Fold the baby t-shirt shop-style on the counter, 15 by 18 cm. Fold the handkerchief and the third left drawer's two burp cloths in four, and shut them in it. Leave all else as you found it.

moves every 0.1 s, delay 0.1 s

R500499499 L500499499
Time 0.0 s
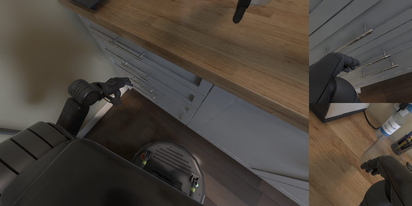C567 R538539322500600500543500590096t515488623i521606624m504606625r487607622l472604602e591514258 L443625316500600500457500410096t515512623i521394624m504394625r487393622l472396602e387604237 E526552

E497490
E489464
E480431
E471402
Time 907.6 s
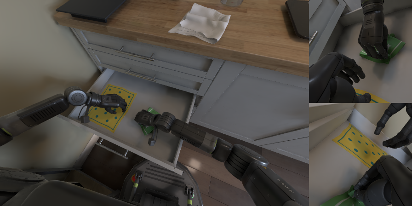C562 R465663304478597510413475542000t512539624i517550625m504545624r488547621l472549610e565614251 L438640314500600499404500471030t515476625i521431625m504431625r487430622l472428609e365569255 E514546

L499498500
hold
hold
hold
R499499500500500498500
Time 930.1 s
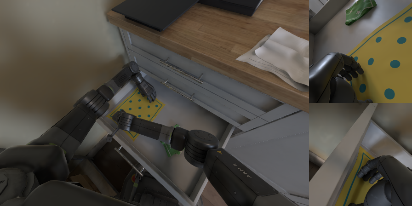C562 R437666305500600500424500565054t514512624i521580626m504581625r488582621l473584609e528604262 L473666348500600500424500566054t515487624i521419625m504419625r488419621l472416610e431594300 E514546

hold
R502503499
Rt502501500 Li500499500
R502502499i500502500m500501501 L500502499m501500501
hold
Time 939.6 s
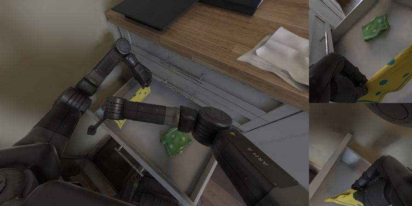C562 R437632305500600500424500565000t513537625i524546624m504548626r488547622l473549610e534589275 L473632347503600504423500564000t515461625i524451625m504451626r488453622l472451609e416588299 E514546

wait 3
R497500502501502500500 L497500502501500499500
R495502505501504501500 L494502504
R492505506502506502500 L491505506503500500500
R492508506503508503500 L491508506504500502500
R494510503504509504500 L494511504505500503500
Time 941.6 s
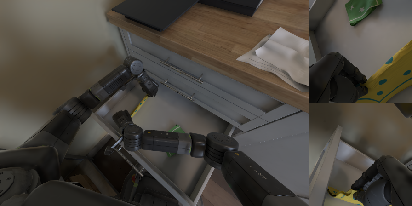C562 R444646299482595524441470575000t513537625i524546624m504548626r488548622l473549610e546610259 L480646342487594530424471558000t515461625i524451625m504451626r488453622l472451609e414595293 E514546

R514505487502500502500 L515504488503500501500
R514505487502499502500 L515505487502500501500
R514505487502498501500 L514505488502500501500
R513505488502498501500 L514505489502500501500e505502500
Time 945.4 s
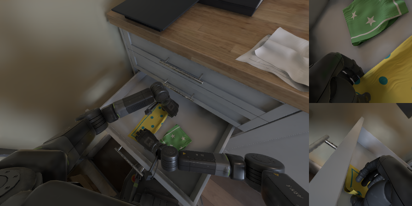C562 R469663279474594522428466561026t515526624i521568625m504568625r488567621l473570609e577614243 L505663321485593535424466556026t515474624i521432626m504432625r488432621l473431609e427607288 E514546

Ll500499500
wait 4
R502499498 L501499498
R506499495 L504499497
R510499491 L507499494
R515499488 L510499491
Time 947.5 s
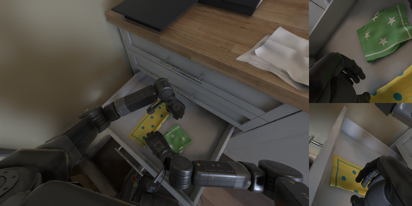C562 R485646271486597518443478579026t515526624i521567625m504568625r488567621l473570609e584613239 L511650313491596527427475563026t515474624i521432626m504432625r488432621l473430609e429605290 E514546

R505495501497507497500 L495489501496503498500
R503496501498506498500 L495492502497502499500
R502497501 L496495501498501499500
R501498500500501499500
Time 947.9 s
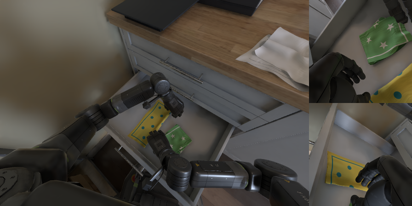C562 R486645272491598515450482585026t515526624i521567625m504568625r488567621l473570609e582614239 L509647314495597523428481567026t515474624i521432626m504432625r488432621l473430609e428604291 E514546

hold
L500499499
hold
Rt500497500i500503500m500503500r500504500l500503500 L499499499t500503500i500497500m500497500r500497500l500497500
Rt500491500i500509500m500509500r500509500l500509500 L496499499499503500500t500509500i500492500m500492500r500491500l500491500
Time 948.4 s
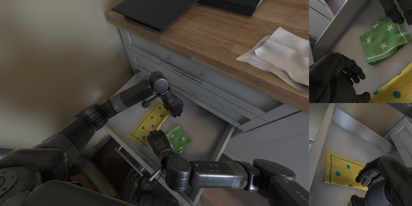C562 R487645272492599515450483585027t515526624i521568625m504568625r488568621l473570609e581615239 L508646314495598522428482567027t515474624i521432626m504432625r487432621l473429609e427604291 E514546

Rt500486500i500513500m500513500r500514500l500511500 L491499499498506500500t500514500i500487500m500487500r500486500l501490500
L486499500497510501500t500511500l500492500
Rl500505500 L481499500496513501500l500494500
Ri500502500l500503500 L478499499494515501500
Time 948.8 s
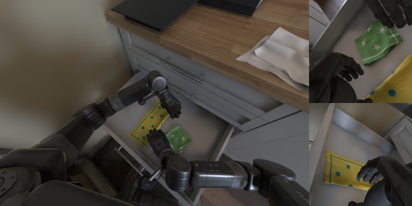C562 R487645272492599515450483585052t515513624i521580625m504580625r488581621l473581609e581615239 L505646314497598519436483575052t515487624i521420626m504420625r487419622l473419609e426603291 E514546

R500500500500501500500 L476499499493517500500
R500500501499503500500l500501500 L477499499493517500500
R501499503499506500500 L477500500494518501500
R502499506499510500500 L479500500494518501500
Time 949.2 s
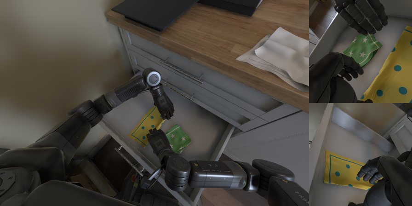C562 R487645273492599514454484587054t515512624i521581625m504581625r488582621l472584609e580615238 L494646313500600509457492590054t515488624i521419626m504419625r487418621l473416609e422600293 E514546

R503499509498513500500 L480500500494518501500
R504500511498516500500 L481501500493518501500
R504501513498518499500e482508499 L481501501493518501500e502490509
R503501513497519499500e479507500 L483500501495518501500e500486512
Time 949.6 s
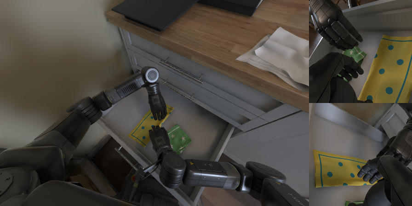C562 R488645277495599513473486595054t515512624i521581625m504581625r488582621l472584609e574618237 L486647313501600500482500598054t515488624i521419626m504419625r487418621l473416609e423597296 E514546

R503501514497519499500e478507500 L483500501497518501500e499483512
R503502513497519499500e478506499 L484501500499518501500e498483511
R503502513498518499500e479506500 L484503500500518500500e497484510
R502502514498518500500e478505500 L485504501501519500500e498485510
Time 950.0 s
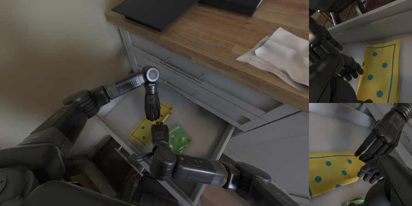C562 R490646282499600510496490599054t515512624i521581625m504581625r488582621l472584609e568620237 L480648314500600497504503600054t515488624i521419626m504419625r487418621l473416609e422592299 E514546

R502503513498518500500e478504501 L486504502501519500500e499485509
R503503515498519500500 L487505501501519500500e500485509
R503504515497519500500 L488507500501518500500e501486508
R503506515497518501500 L489509499501518500500e502489507
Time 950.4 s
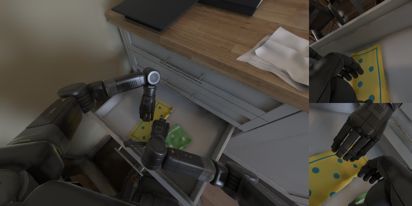C562 R491648289501600505525495597054t515512624i521581625m504581625r488582621l472584609e557622237 L474651314500600499533501594054t515488624i521419626m504419625r487418621l473416609e421584304 E514546

R503507515497518501500 L491510499501518500500e504494504
R502510516498518501500 L494514498501518500500e506500502
R500512515498518501500e481497508 L498516497501516500500
R499517514498517501500e485495512 L499518497500512500500
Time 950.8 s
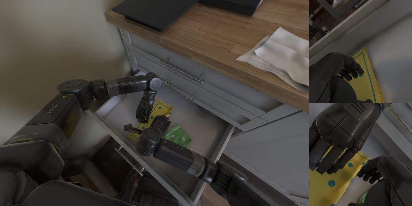C562 R491653295500600501548499588054t515512624i521581625m504581625r488582621l472584609e549622238 L471657314500600500555500583054t515488624i521419626m504419625r487418621l473416609e423583305 E514546

R497519513499514501500e488493515 L499516498500509500500
R496520509499510500500e492494513 L499511499
R496517505500506500500e496494512
R499510502e499496507
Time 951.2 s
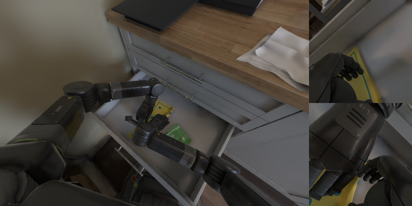C562 R490660299500600500561500579054t515512624i521581625m504581625r488582621l472584609e545620243 L471661314500600500562500579054t515488624i521419626m504419625r487418621l473416609e425585304 E514546

Re501498503
R500500499
R500499499
hold
R501502499 L501501499
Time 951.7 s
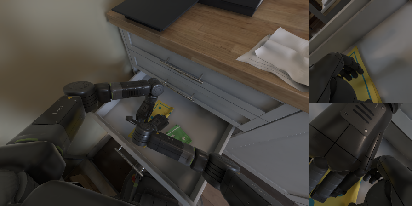C562 R490662299500600500561500579054t515512624i521581625m504581625r488582621l472584609e546619244 L471662314500600500562500579054t515488624i521419626m504419625r487418621l473416609e425585304 E514546

R501507500 L501506499
R501511500 L501511499
R501512500 L501512500
R501510500 L501509500
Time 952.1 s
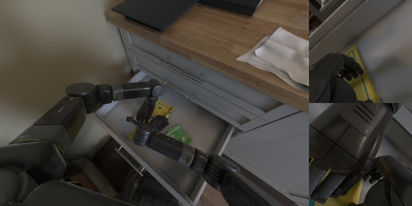C562 R490666299500600500562500579054t515512624i521581625m504581625r488582621l472584609e545620243 L471665314500600500562500579054t515488624i521419626m504419625r487418621l473416609e427587303 E514546

R501507500 L501505499
Rt501501500
R501504499m500501501
R501503499 L501502499
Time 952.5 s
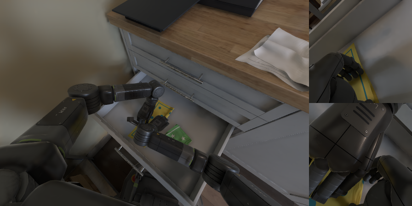C562 R490666300500600500562500579054t514511624i521581625m504581625r488582621l472584609e545620244 L471666314499600500562500579054t515488624i521419625m504419625r487418621l473416609e427587304 E514546

Rt502502501i501501501
R501502499 L500501499
hold
R501502499t502502500m501501501
hold
Rt502501500i500502500
Lm500499501
Rm500502500
Rt501503500i500498500m500497500r500497500l500497500 Lt500496500i500503499m500502500r500503500l500502500
Rt500505500i500495500m500495500r500495500l500495500 Lt500495500i500505500m500505500r500505500l500504500
Rl500495500 Lt500495500i500505500r500505500l500504500
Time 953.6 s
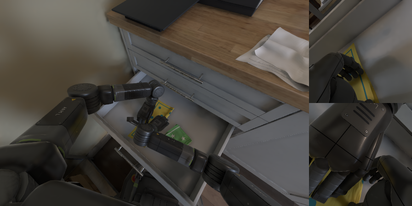C562 R490666300500600500561500579052t515513625i521581626m504580626r488581621l472582609e545620243 L471666314500600500562500579052t515487624i521420625m504420625r487419621l473418609e427587304 E514546

Rt500505500i500495500m500495500r500495500l500495500 Lt500495500i500505500m500505500r500505500l500504500
Rt500505500i500494500m500495500r500496500l500495500 L500501499t500496500i500505500m500505500r500505500l500504500
Ri500494500m500495500r500496500l500494500 Lt500496500i500505500m500505500r500505500l500504500
Rt500505500i500494500m500495500r500496500l500495500 Lt500496500i500504500m500505500r500505500l500504500
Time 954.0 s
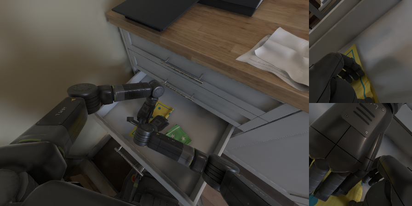C562 R490666300500600500561500579042t515517625i521575626m504574626r488575621l472575609e545620243 L471666314500600500562500579042t515483624i521426625m504426625r488426622l472423609e427587304 E514546

Rt500505500i500494500m500495500r500496500l500495500 Lt500496500i500505500m500505500r500505500l500504500
Rt500506500i500493500m500495500r500496500l500495500 Lt500496500m500505500r500505500l500505500
Rt500506500i500493500m500495500r500496500l500495500 Lt500495500i500504500m500505500r500505500l500505500
Rt500507500i500493500m500495500r499496500l500495500 Lt500495500i500504500m500505500r500505500l500505500
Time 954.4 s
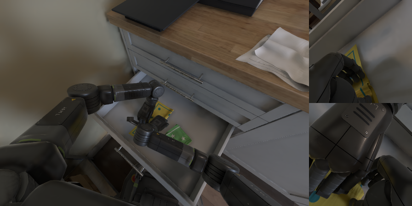C562 R490666300499600500561500579031t515521625i521568626m504568626r488570621l472569609e545620243 L471666314500600500562500579033t515480624i521431625m504432625r488432622l472429609e427587304 E514546

R501502499t500507500i500493500m500495500r499496500l500495500 Lt500495500i500504500m500505500r500505500l500505500
Rt500507500i500493500m500495500r500496500l500495500 L500501499t500495500i500504500m500505500r500505500l500505500
Rt500507499i500493499m500495499r500496500l500495500 Lt500495500i500504500m500505500r500505500l500505500
Rt500507499i500493499m500495499r500496500l501495500 Lt500494500i500504500m500505500r500505500l500506500
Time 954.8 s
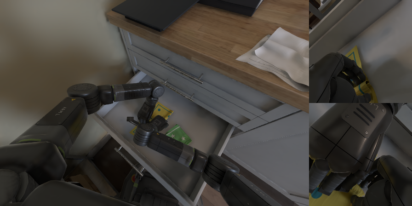C562 R490666300499600500561500579019t515528625i521561626m504562626r487565621l472563609e545620243 L471666314500600500562500579024t515475625i521435625m504437625r488438622l472434609e427587304 E514546

Rt500507499i500493499m500495500r500496500l501495500 Lt500494500i500504500m500505500r500505500l500506500
Ri500495500r500496500l500495500 Lt501494500i500504500m500505500r500505500l500506500
Rt501504500i500495500m500496500r500496500l500495500 Lt501494500i500504500m500505500r500505500l500506500
R501502498t501505500i500495499m500495500r500496500l500495500 Lt501494500i500504501m500505500r500505500l501506500
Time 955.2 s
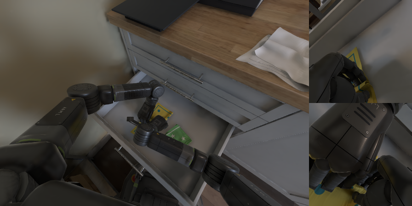C562 R490666300499600500561500579005t514534624i521553626m504556625r487560621l472556609e545620243 L471666314500600500562500579011t515469625i521441625m504444625r487445622l472442609e427587304 E514546

Ri500494499r500496500l500495500 Lt500494500i500504501m500505500r500505500l501506500
Rt500503500m500495500r500495500l500495500 Lt500494500i500505500m500506500r500505500l500506500
Rt500501499i499498499m500494499r500495500 Lt500493499i500507499m500506499r500505500
Rm500493499r500495500 Lt500496499i500507499m500504499
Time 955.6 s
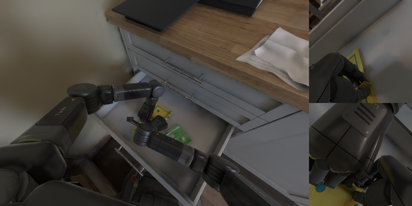C562 R490666300499600500562500579003t515535625i522551626m504553626r487554621l472550609e545620243 L471666314500600500562500579004t515465626i521446626m504448626r487450622l472450610e427587304 E514546

Rt501509497i499495498m500498498r500493500 Li500507499m500501499
Rt502518495i499491497m500497497r500495500 Lt501489497i500504498m500504498
Rt502525491i499487495m500495496 L500501500t502480494i499508497m500506497
Rt502525491i499486495 Lt503473490i499510495m501508496
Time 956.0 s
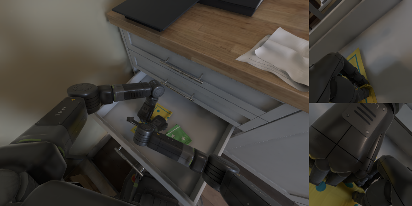C562 R490666300499600500561500579001t515536625i521552626m504552625r487547622l472549609e545620243 L471666314500600500562500579003t514466626i521450626m504448626r487452622l472451610e427587304 E514546

Lt503471489i499511495m501509496
Li499511495
Rt502524491i497486494 L500501499
Li499511495
R502503498m501494497
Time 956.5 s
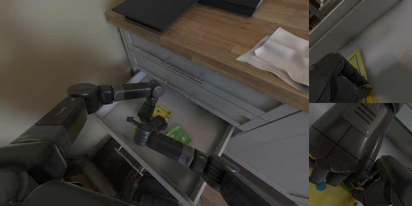C562 R490666300499600500561500579000t516538624i523551626m503551625r487547621l472549609e545620243 L471666314500600500562500579001t514466625i521450625m503449626r487452622l472451610e427587304 E514546

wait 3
R502502499
hold
hold
R501503498
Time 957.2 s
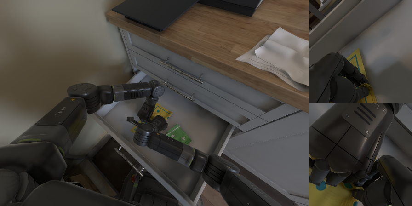C562 R490666300499600500561500579000t516539624i523552626m504551625r487547621l472549609e545620243 L471666314500600500562500579001t514464625i522449626m503448627r487452622l472451610e427587304 E514546

hold
hold
R502502498
hold
hold
R501503498
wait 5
R502499499 L500498499
R502495499e503497507 L500494499
R501490499e506494513 L500489500
R500485499e507491517 L500485500
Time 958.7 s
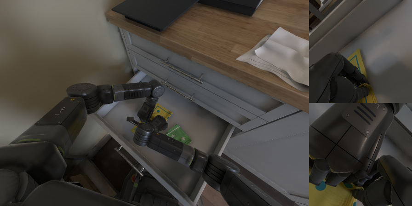C562 R490665300500600500561500579000t517539624i524552626m504551625r487547621l472549609e546619245 L471664314500600500562500579000t514464625i522449626m503448627r487452622l472451610e426586304 E514546

R501483498e506490517 L500483500
R501484499e506490517 L500483499
R501486499e504491515 L500485499
R501489499e503493511 L500489499e499492504
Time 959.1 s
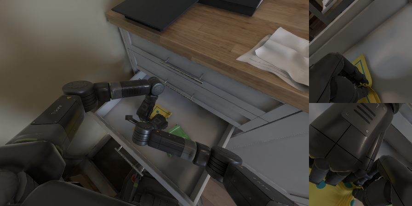C562 R490659299500600500562500579000t517540624i524552626m504550625r487547621l472549609e549615252 L471658314500600500562500579000t514463625i522448626m503449627r487452622l472451610e424584305 E514546

R500493499e501496506 L501493500
Re500498502
L500499499
hold
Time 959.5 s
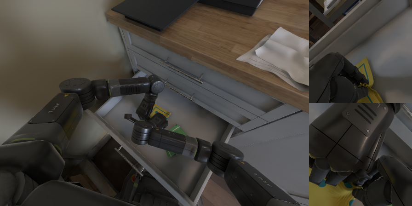C562 R490657299500600500562500579000t517540624i524552626m504550625r487547621l472549609e549614253 L471656314500600500562500579000t513463625i522448626m503449627r487452622l472451610e424582305 E514546

hold
R500494499e501498504 L500495500
R500488499e502494509 L501491500
R500483500e503490514 L501484500e498489505
R500480499e504487517 L500480500500499500500e497482507
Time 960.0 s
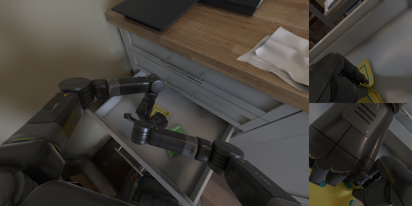C562 R490654299500600500562500579000t517540624i524552626m504550625r487547621l472549609e550612256 L471654314500600500562500579000t513463625i522448626m503449627r487452622l472451610e423580306 E514546

R499476500500499500500e505481524 L499476500e495481507
R499475500e508462540 L499475500500499500500e496481506
R500475500500499500500e508457542 L499476500500499500500e496480506
R502476501500499500500e506460534 L499476500500498500500e496481505
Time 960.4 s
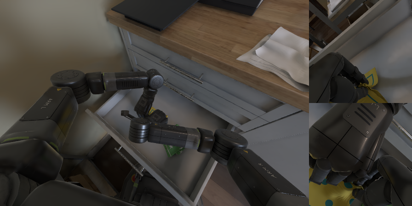C562 R489645300500600500561500579000t517540624i524552626m504550625r487547621l472549609e552599270 L471645314500600500561500579000t513463625i522448626m503449627r487452622l472451610e421572309 E514546

R501478501499498500500e503470523 L499478500e496486503
R500479502500498500500e502474518 L499478500500498500500e496485503
R499480503500496500500e501480513 L498480501500496500500e496482504
R499481504500494500500e502485509 L496481501500494500500e494484502
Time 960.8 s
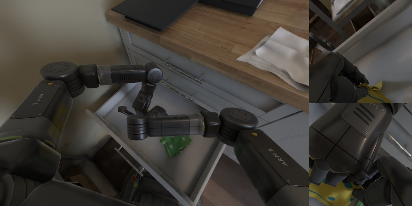C562 R490636301500600501559500581000t517540624i524552626m504550625r487547621l472549609e553589277 L471636314500600500559500581000t513463625i522448626m503449627r487452622l472451610e419565310 E514546

R498480507499491500500 L494481502500491500500
R498481510499489499500 L493481503499489500500
R497483512500487499500 L492483503499487499500
R497485514500486499500 L491485504500486499500
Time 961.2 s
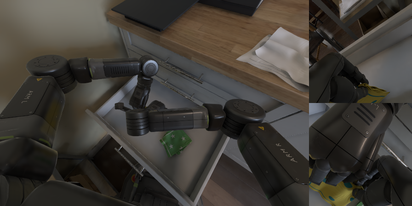C562 R489629304501600499548500588000t517540624i524552626m504550625r487547621l472549609e555583280 L468629315501600500548500588000t513463625i522448626m503449627r487452622l472451610e414561310 E514546

R497489514500486499500 L491489504500486500500
R496492514500487500500 L492492503500486500500
R496495513500487500500 L493496503500487499500
R496497512500488500500 L493497503500488499500
